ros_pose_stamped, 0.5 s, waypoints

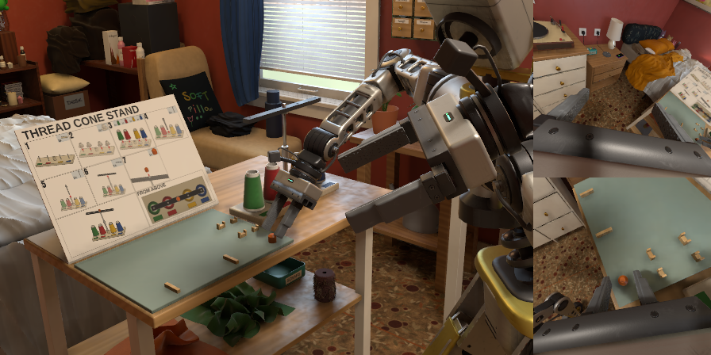R 392 -275 839, 52 35 -78, 56 -83 0, 39. L 299 381 1183, 88 -9 -46, -3 -99 12, 110. Base. Camera 371 958 1407, 2 -94 -34, -100 -1 -4
right_pose: {position: {x: 0.3922, y: -0.2748, z: 0.8385}, orientation: {x: -0.903, y: -0.274, z: -0.316, w: 0.098}}
right_gripper: {position: 0.0390}
left_pose: {position: {x: 0.2989, y: 0.3810, z: 1.1835}, orientation: {x: 0.855, y: 0.018, z: 0.515, w: 0.061}}
left_gripper: {position: 0.1100}
base: {forward: 0.0000, left: 0.0000, turn_left: 0.000}

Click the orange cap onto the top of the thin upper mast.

right_pose: {position: {x: 0.3955, y: -0.2730, z: 0.8270}, orientation: {x: -0.902, y: -0.274, z: -0.318, w: 0.097}}
left_pose: {position: {x: 0.2987, y: 0.3810, z: 1.1836}, orientation: {x: 0.855, y: 0.018, z: 0.515, w: 0.061}}
base: {forward: 0.0000, left: 0.0001, turn_left: 0.000}
